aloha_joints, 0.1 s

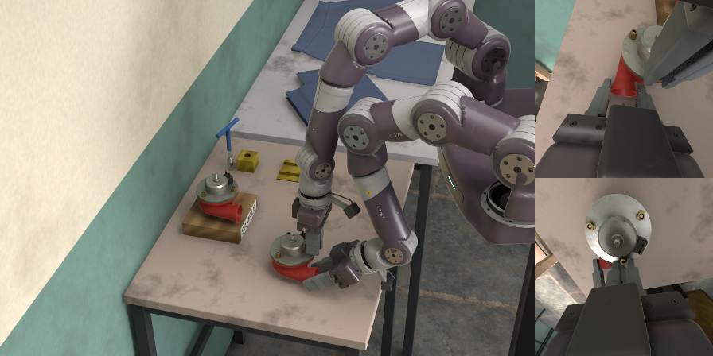R joints -24 45 39 81 1 14 45, 406 -35 81, 0 1 -100, -37 -93 -1, 13. L joints -33 78 26 101 10 -77 5, 407 3 27, 74 -29 -61, -38 -93 -1, 46. Torso joints 841. Base. Camera 506 1338 1269, 0 -81 -59, -100 2 -3
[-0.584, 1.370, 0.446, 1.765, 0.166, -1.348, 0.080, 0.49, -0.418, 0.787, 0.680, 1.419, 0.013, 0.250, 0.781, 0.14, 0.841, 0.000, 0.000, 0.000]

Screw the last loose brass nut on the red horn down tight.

[-0.584, 1.368, 0.446, 1.766, 0.166, -1.345, 0.084, 0.40, -0.405, 0.779, 0.687, 1.427, 0.008, 0.245, 0.233, 0.14, 0.841, 0.000, 0.000, 0.000]
